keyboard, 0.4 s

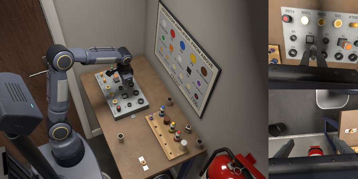R 87 1002 215, 0 100 1, -41 0 91, 110. L -52 1088 856, 0 100 0, -41 0 91, 17. Camera 1224, 0 80 60, 100 0 0

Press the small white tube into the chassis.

L> a26 f11 w35 x17
